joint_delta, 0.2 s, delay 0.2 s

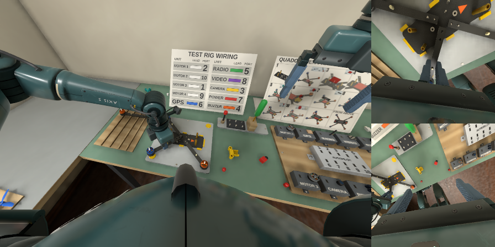R joints 146 65 -115 119 -58 103 -102, 330 -284 315, 0 -1 -100, -43 -90 1, 110. L joints 100 29 -115 114 -90 68 26, 383 88 46, 0 0 -100, -84 -54 -1, 13. Torso joints 372. Base. Head 0 48. Camera 108 0 478, 67 0 -74, 0 -100 0

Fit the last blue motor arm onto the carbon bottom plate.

L493498496498490495504487 B500500500
